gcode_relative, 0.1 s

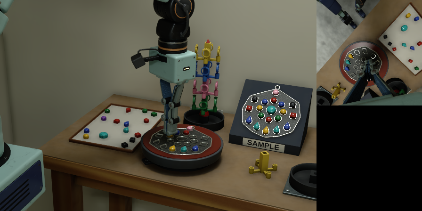R 492 -196 70, 0 0 -100, 55 84 0, 0. Base. Camera -564 -524 575, 88 30 -38, 33 -94 2

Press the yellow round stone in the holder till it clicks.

G91 G1 X0.8 Y0.3 Z-0.8
